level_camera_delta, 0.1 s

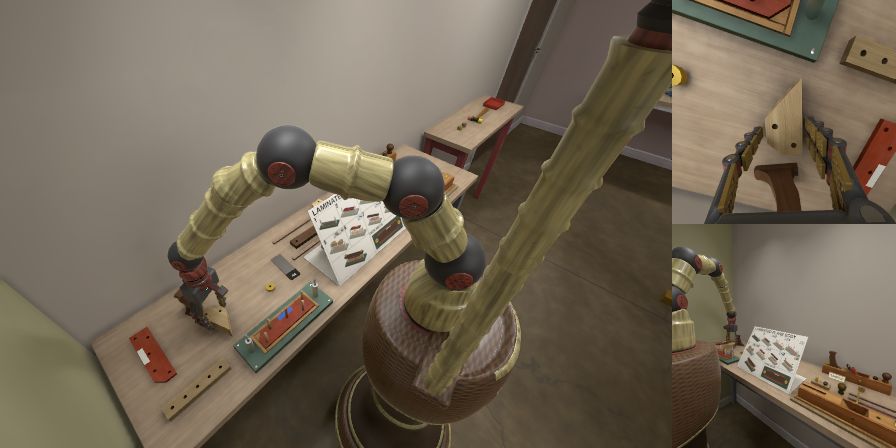R -365 867 502, -1 100 0, -39 0 -92, 68. Base. Camera 914, 1 69 72, 100 -2 0

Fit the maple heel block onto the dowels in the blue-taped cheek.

R500508500500500500500 B500500500
